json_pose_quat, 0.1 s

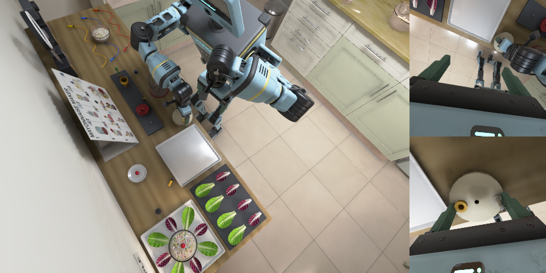R 425 87 882, 1 -1 -100, -28 -96 0, 95. L 412 240 1183, 0 0 -100, 0 -100 0, 110. Base. Camera 774 469 1819, -34 -20 -92, -70 71 10
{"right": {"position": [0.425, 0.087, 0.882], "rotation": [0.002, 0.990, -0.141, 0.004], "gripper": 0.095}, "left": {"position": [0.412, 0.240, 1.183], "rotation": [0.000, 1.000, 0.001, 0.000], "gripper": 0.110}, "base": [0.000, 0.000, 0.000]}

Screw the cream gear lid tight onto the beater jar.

{"right": {"position": [0.425, 0.087, 0.884], "gripper": 0.085}, "left": {"position": [0.413, 0.240, 1.183]}}
